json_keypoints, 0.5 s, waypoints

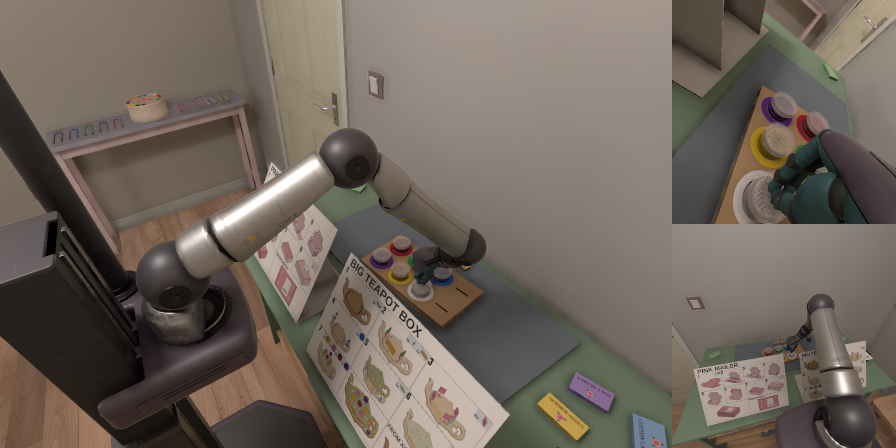R 608 -30 76, 0 0 -100, 12 99 0, 0, tips 15 43 123, 23 50 125, 6 48 124, -10 43 57, -21 41 51. Base. Camera 113 -509 816, 36 70 -62, 86 -50 -7
{"arm": {"points": [607.7, -30.0, 196.3, 606.6, -39.9, 76.3, 608.9, -20.0, 76.3], "thumb": [15.5, 43.0, 123.4], "index": [23.1, 50.4, 125.3], "middle": [6.1, 48.4, 124.1], "ring": [-10.0, 42.9, 56.7], "little": [-21.5, 41.2, 51.5]}, "base": [0.0, 0.0, 0.000]}

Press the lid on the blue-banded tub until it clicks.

{"arm": {"points": [688.4, -20.7, 194.1, 687.7, -30.7, 74.1, 690.0, -10.9, 74.1], "thumb": [16.1, 52.3, 120.0], "index": [22.0, 44.9, 123.0], "middle": [5.5, 44.9, 122.2], "ring": [-10.2, 43.3, 56.3], "little": [-21.5, 42.2, 51.4]}}
